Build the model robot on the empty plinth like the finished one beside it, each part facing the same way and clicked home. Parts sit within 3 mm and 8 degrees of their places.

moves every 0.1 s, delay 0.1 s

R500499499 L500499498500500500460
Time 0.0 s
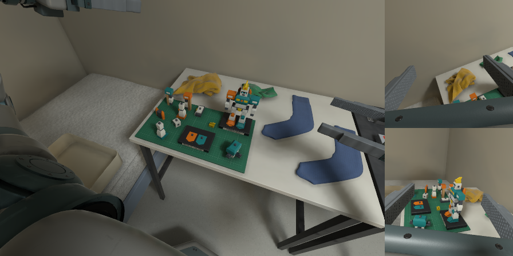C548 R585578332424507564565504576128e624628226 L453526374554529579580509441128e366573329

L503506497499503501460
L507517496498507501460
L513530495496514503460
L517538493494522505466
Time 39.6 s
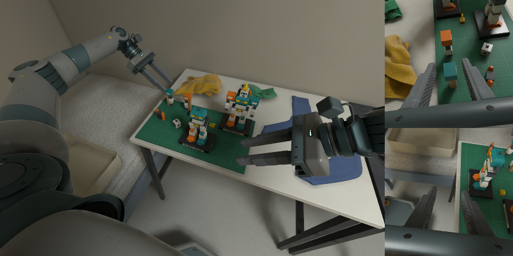C548 R528594312431566529538500592046e623490254 L471617412570566473463501407050e392570351

L506509496
hold
hold
hold
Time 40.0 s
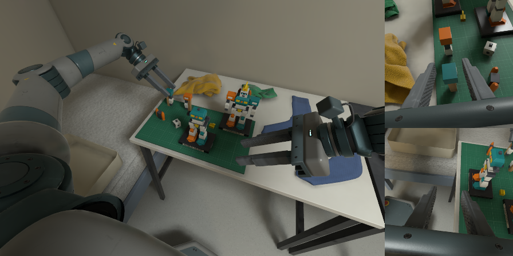C548 R528594312431566529538500592046e623490254 L473621411570566473463501407050e392571351

L500499499500500500460
L500499499500500500460
L500499498500500500460
L500498498500500500490
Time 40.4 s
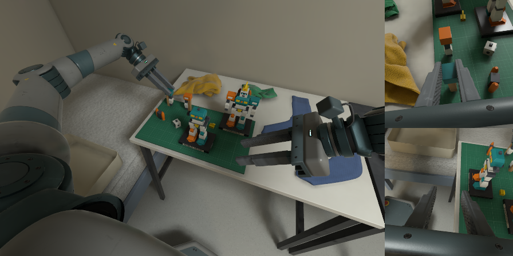C548 R528594312431566529538500592046e623490254 L473621411570566473463501407025e392571351

L502493499500500501490
L504483501500500500490
L513470504
L524459508
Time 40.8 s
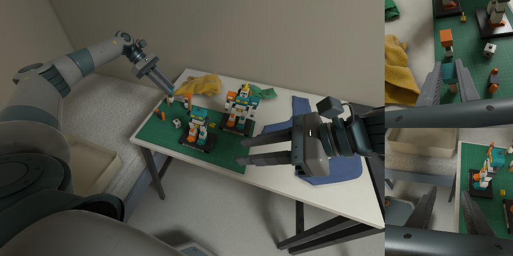C548 R528594312431566529538500592046e623490254 L474616412570566473463500407025e393570352

L536452507
L544451500
L547454489500500499500e518485512
R500499498 L548460477500501498500
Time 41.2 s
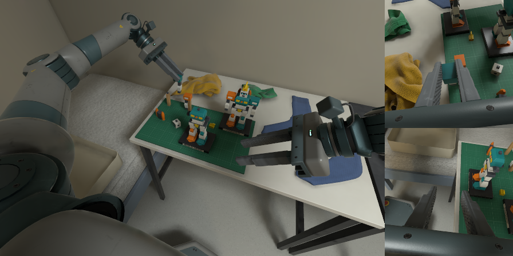C548 R528594311431566529538500592046e623490254 L488601413570566472463500407025e400565357

L547467466
L545476456499501498500
L542483449
L538490444499501498500
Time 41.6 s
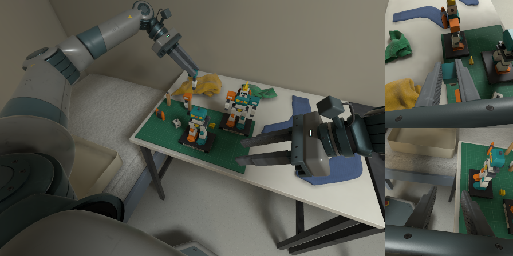C548 R528593311431566529538500592046e623490254 L504591400571565472462501407025e400563357

L533495441499501498500
L528500438
L524504436499501498500e488503493
L519509434e486502492
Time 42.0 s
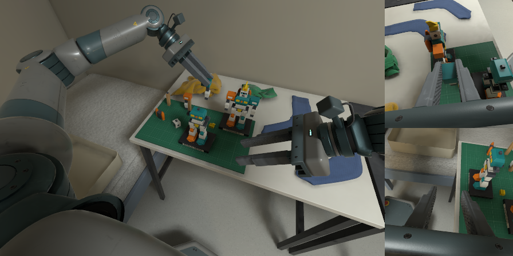C548 R528594311431566529538500592046e623490254 L515591379571564471462501408025e396564355

L512513436499501498500
L504516439
L496516449
L491515463
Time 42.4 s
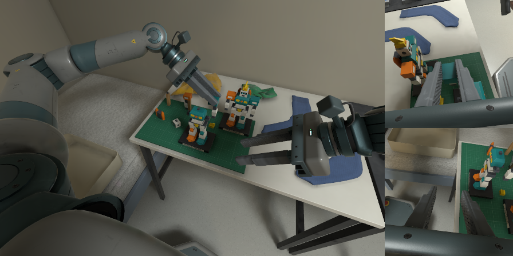C548 R528593312431566529538500592046e623489254 L518595359572562470461501408025e389564351

L491511478
L494506489
hold
hold
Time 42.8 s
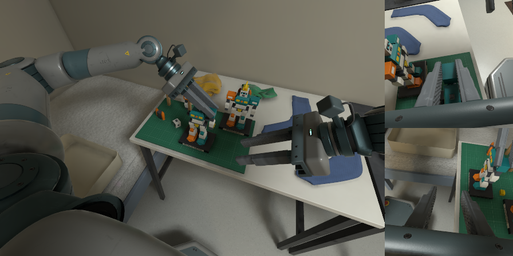C548 R528593312431566529538500592046e623489254 L515599353572562470461501408025e386565348

hold
L501501500499499500500
L501504500
L501508500499499499500
L501510499
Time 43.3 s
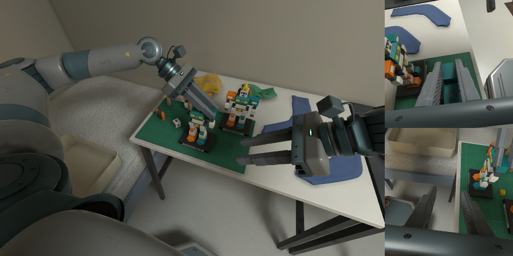C548 R528593312431566529538500592046e623489254 L515600354573562470462500408025e386566348

L500513499
L500514499
L500516499
L500520499
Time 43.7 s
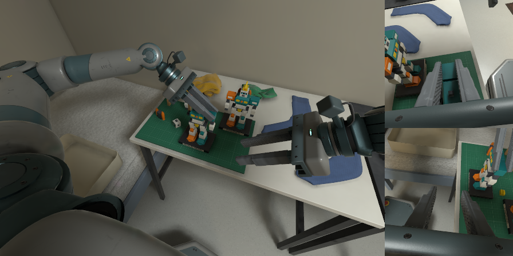C548 R528593312431566529538500592046e623490255 L516603354574560470462501407025e385567348

L500521499
hold
hold
hold
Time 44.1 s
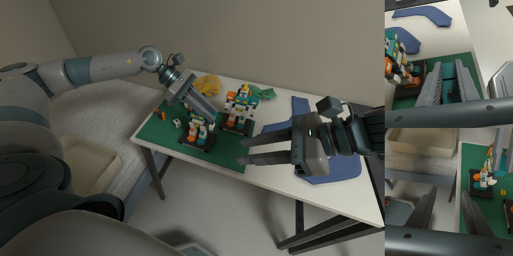C548 R528594312431566529538500592046e623490256 L516603355575559470462501407025e385568349

hold
L500508499
L500499499
L500497498
L500496498
hold
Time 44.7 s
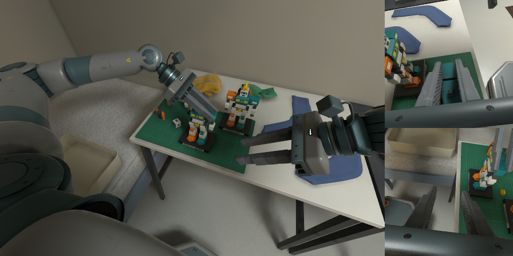C548 R528593312431566529538500592046e622489254 L516603354574559470462500407025e385567347

hold
L501497498
L501497498501500501514
hold
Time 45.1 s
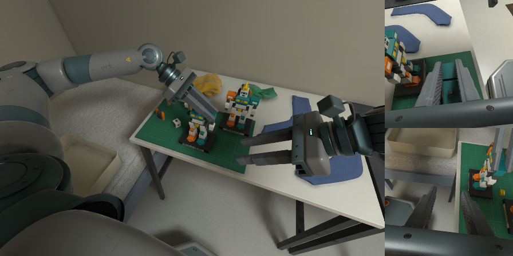C548 R528593311431566529538500592046e623489254 L516603353574560470462500407025e385567347

hold
hold
L499499500
L494490502
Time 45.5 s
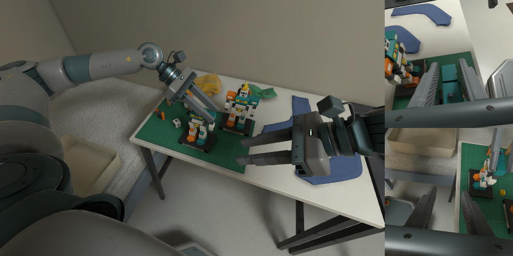C548 R528593312431566529538500592046e623489254 L516602353573561470462500407039e385567348

L487479506
L477470517e489484494
L469469530500500500511
L466479544499500499500
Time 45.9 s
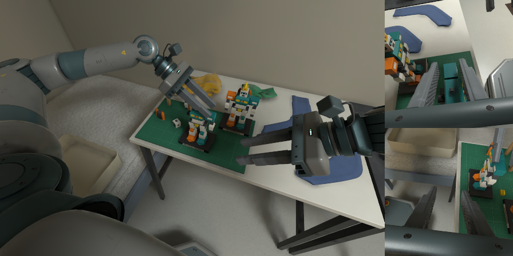C548 R528593312431566529538500592046e623489254 L510595357573561471463500407039e382562346

L467493553
L470507557499500498500
L473517558
L476524557500499499500
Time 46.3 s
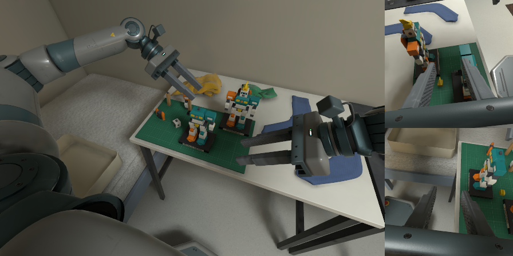C548 R528593312431566529538500592046e623490254 L499593376574559469462500407050e382563346

L479528557500499499500
L482531554500499499500
L485531549500499499500
L490528538
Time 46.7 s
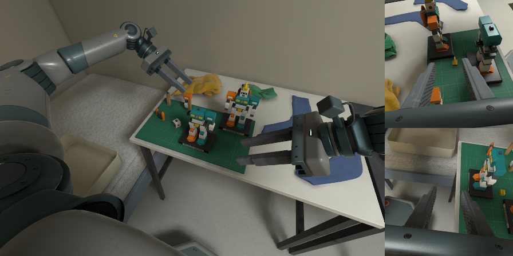C548 R528593312431566529538500592046e623489254 L491603396576557469463500407050e389568350

L494522527
L497513514
L499506505
hold
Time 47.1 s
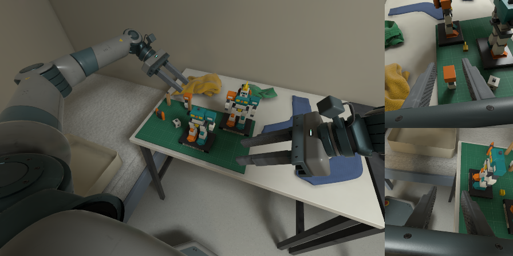C548 R528593311431566529538500592046e623489254 L489610405576557470463500407050e393571352

hold
hold
hold
hold
L506508497
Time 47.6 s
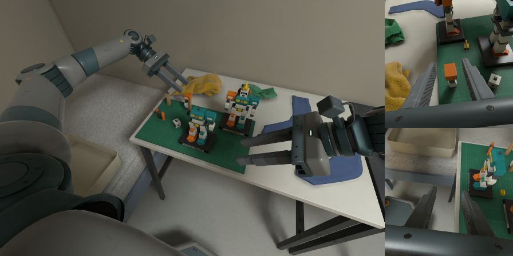C548 R528593311431566529538500592046e623489254 L489610405576558470463500407050e393571352

L512518495
L516524493501500500500e507509502
L516523493
L511515495
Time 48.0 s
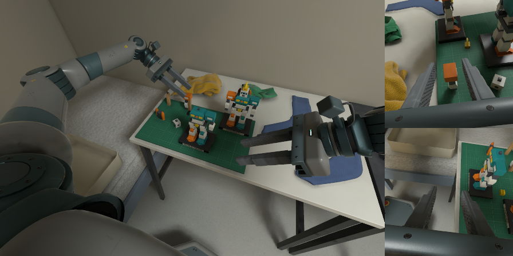C548 R528593311431566529538500592046e623489254 L493617404576558470463500407050e395573352

L506509496
hold
hold
hold
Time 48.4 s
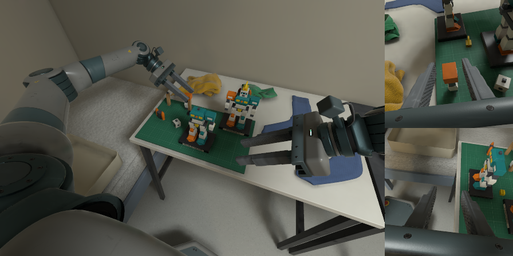C548 R528593311431566529538500592046e623489254 L494620403576558471464501407050e395575352

L501498499500500500460
L501498499500500500460
L501498499500500500462
hold
L499494498
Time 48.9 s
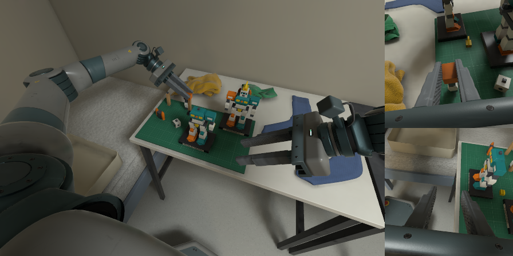C548 R528593311431566529538500592046e623489254 L495620403576558470463500407025e395575353

L496484497
L492474488
L487467473500500501500
L486465458501501502500
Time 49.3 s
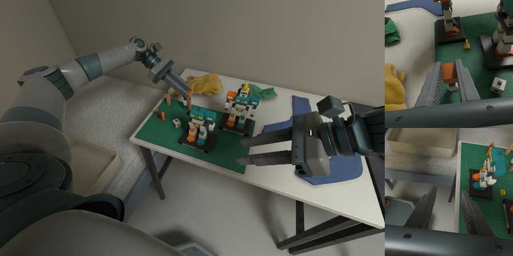C549 R528593311431566529538500592046e623489254 L492613400576558471464500407025e390571350

L489467447501501502500
L495471441501502502500
L500475438500502502500
L505478439500502502500
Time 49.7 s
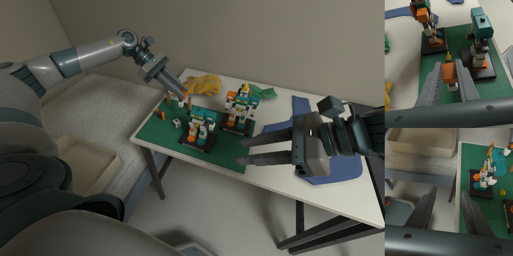C548 R528593312431566529538500592046e623489254 L490603381574561471463501407025e378565342

L509481442
L513487452500501501500
L515494466
L513498481e503498503
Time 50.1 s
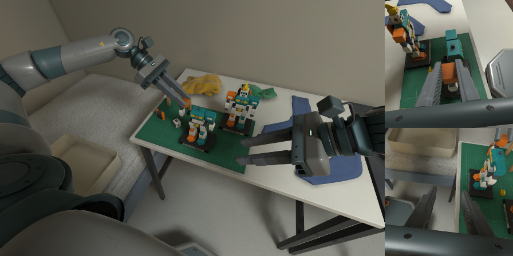C548 R528593312431566529538500592046e623489254 L494598364572562471462501407025e373561338

L508500491500501500500
hold
L501499498
hold
hold
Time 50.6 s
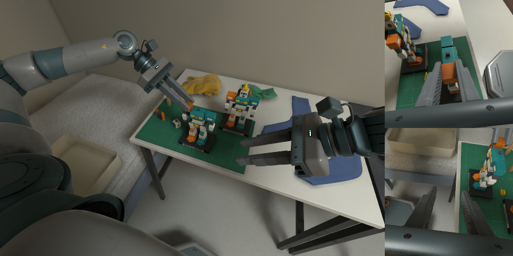C548 R528594312431566529538500592046e623490255 L496599362572562470461500408025e374561339

hold
L500502499
L500506499501499500500
L499509499
L500510499
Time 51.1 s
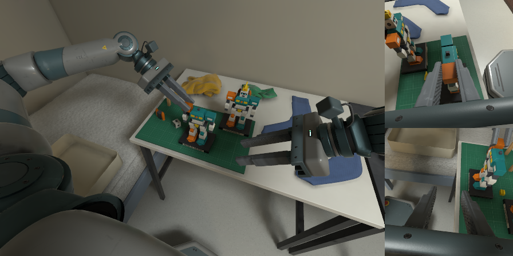C548 R528594312431566529538500592046e623490254 L495601362572563471462501408025e373562338

L500512499
L501515499
L500516499
L500521499
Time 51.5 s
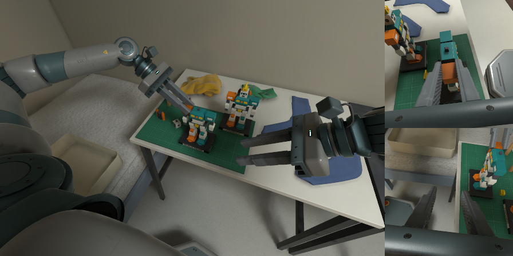C548 R528594312431566529538500592046e623490255 L495603363574561471462502407025e373563339

L501522499
L501521499
hold
hold
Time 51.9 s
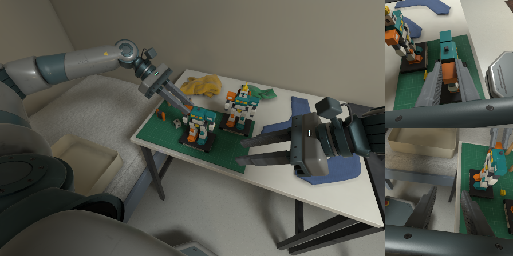C548 R528594313431566529538500592046e623491257 L495604364574560471462502407025e373563339

hold
L501509499
L500499499
L500497499
hold
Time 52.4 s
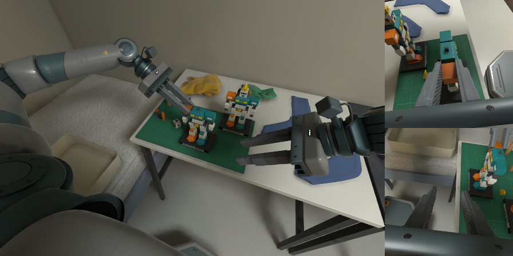C548 R528594312430566529538500592046e623490255 L495603362573562470462500407025e373563338

hold
hold
hold
L499497500501500500514
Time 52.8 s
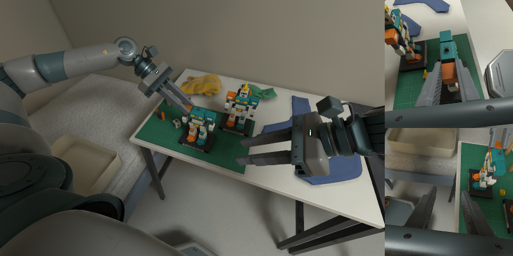C548 R528594312431566529538500592046e623490254 L495603362573562471462501407025e373562338

hold
hold
hold
L500498499
